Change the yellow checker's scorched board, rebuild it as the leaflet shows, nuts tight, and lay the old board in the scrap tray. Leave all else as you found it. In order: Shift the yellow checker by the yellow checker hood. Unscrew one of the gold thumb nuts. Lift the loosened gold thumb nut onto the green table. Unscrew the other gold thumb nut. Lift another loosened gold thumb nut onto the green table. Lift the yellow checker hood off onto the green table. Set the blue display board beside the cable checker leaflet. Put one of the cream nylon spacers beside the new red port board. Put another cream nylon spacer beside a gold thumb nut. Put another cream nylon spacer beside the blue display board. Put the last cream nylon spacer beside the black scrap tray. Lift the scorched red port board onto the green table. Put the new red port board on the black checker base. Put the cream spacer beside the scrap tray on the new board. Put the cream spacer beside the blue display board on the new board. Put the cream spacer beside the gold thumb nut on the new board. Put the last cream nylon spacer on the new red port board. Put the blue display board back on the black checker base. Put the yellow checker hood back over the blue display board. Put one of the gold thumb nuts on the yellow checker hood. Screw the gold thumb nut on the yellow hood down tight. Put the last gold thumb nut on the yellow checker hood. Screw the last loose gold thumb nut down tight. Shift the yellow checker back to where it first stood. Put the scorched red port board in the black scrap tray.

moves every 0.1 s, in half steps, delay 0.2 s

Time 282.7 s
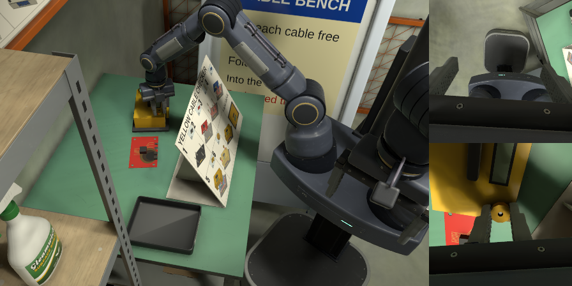C548 R459730487500600500600500504023e508617458 L564623320500600500425500566110e633592344

R503498501502614499500
R503498501502614499500
R503498501500616500500e488510475
R503498501500616500500
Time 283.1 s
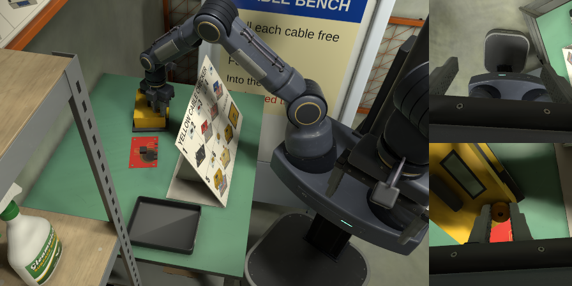C548 R459730487500600500569500428023e505619452 L564623320500600500425500566110e633592344

R503498501500610500500
R502498499500570500500
R502498499500526500500
hold
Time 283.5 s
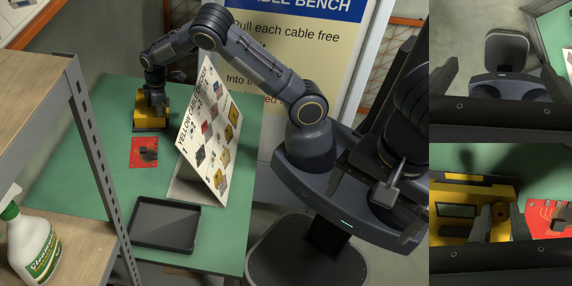C548 R459730487500600500508500400023e503621447 L564623320500600500425500566110e633592344

hold
R503498501500500500510
R503498501500500500509
hold
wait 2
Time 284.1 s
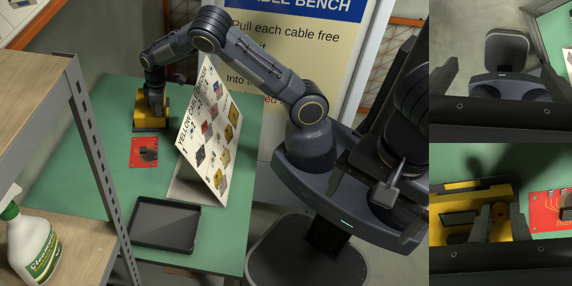C548 R459730487500600500503500400028e503621447 L564623320500600500425500566110e633592344

hold
R504498498500492500500
R504498498500452500500
R503498501500410500500
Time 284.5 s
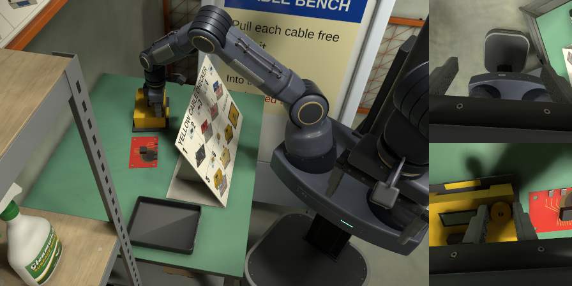C548 R459730487500600500509500400032e503621447 L564623320500600500425500566110e633592344

R501498502500390500500
R503496501500384500500
R503498501500384500500
R503498501500386500500
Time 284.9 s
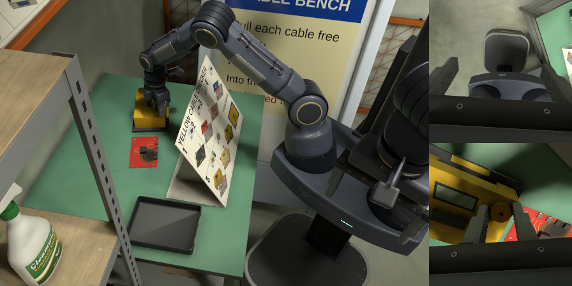C548 R459730487500600500570500429032e505619452 L564623320500600500425500566110e633592344

R502498499498386501500
R502496499498384501500
R503496501500386500500
R504498500500382500500
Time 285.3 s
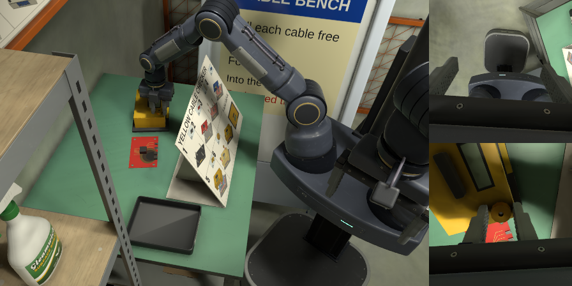C548 R459730487500600500600500503032e508618458 L564623320500600500425500566110e633592344

R504500498500382500500e514498533
R503498501500384500500
R501496502500386500500
R503498501500386500500
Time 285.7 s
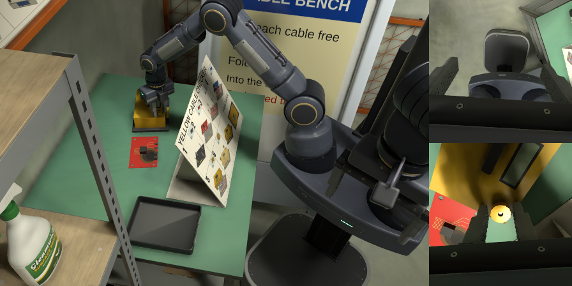C548 R459730487500600500556500583032e511617464 L564623320500600500425500566110e633592344

R502498499500384500500
R502498499500386500500
R503498501500386500500
R504498500500384500500
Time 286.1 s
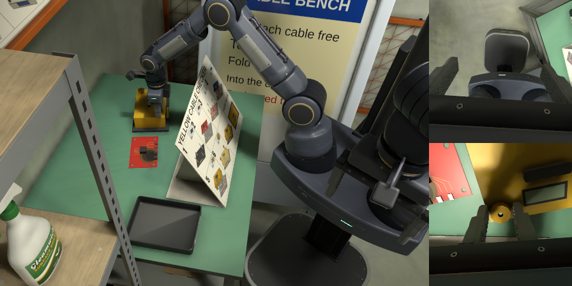C548 R459730487500600500487500599032e513617469 L564623320500600500425500566110e633592344

R504498500500384500500
R502498499500386500500
R502498499500384500500
R502498499500386500500
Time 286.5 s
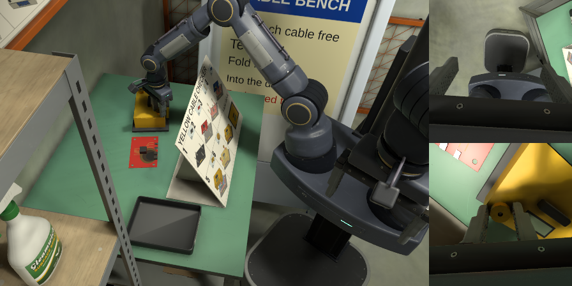C548 R459730487500600500417500555032e515618474 L564623320500600500425500566110e633592344

R503498501500384500500
R503498501500382500500
R503498501500384500500
R503498501500394500500e512512530
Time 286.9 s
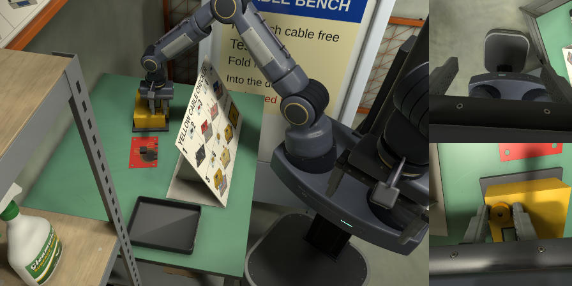C548 R459730487500600500406500465032e517619479 L564623320500600500425500566110e633592344

R503498501500432500500
R503498501500474500500
hold
R502498499498500501468
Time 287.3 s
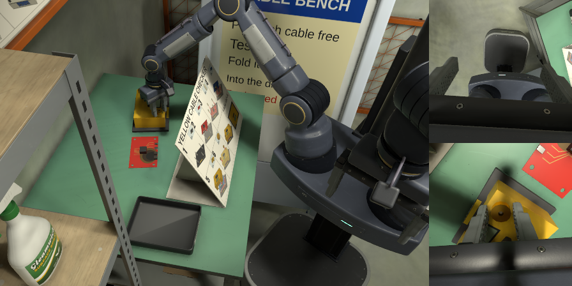C548 R459730487500600500428500431032e519621483 L564623320500600500425500566110e633592344

hold
R503498501500502500500
hold
hold
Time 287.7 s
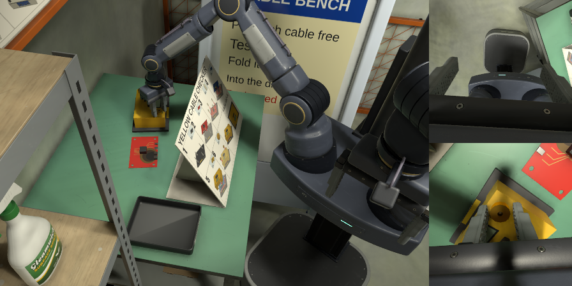C548 R459730487500600500428500431024e519621483 L564623320500600500425500566110e633592344

hold
R504498498500508500500
R504498498500546500500
R504498498500588500500
R502498499500612500500
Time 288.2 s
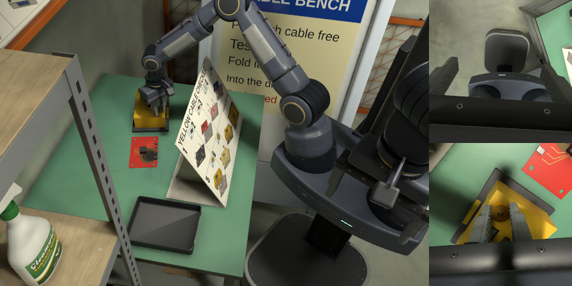C548 R459730487500600500419500441023e519621482 L563623320500600500425500566110e633592344

R502498499500614500500
R502498499500614500500
R502498499500616500500
R502498499500616500500
